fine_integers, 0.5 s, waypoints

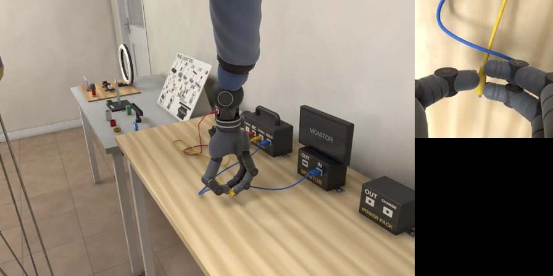R 388 -644 46, 0 0 -100, 84 -54 0, 3, tips 0 -16 159, 15 9 160, -15 10 161. Base. Camera -352 -1015 558, 79 46 -40, 48 -87 -5
38782,-64368,4615,27577,15042,-68,333,0,-1641,15902,1517,899,16049,-1517,984,16122,0,0,0

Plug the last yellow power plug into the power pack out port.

35415,-73303,6879,21206,18860,-1493,0,0,-832,15480,1517,330,15666,-1517,70,15613,2,-1,4
